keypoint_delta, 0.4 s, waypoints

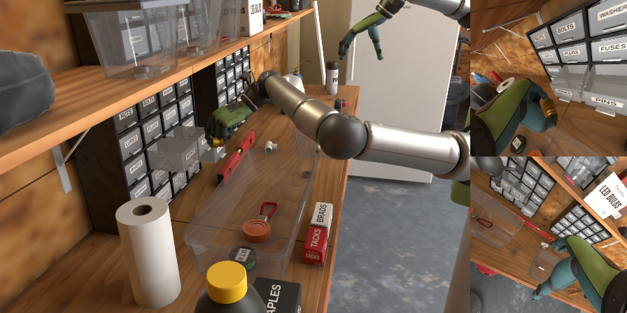R 393 229 1217, 0 100 0, -93 0 37, 96, tips 15 -12 123, 21 106 124, 4 106 125, -13 107 122, -28 104 102. L -77 403 993, -33 94 13, 85 23 48, 18, tips 15 -24 124, 15 -69 125, 6 -45 63, -10 -43 56, -22 -42 50. Camera 653, -3 42 91, 100 6 0

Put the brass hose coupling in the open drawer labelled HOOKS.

R500500500 L378480529498499499519504529t501484496i502515496m500500500r500500500l501501501
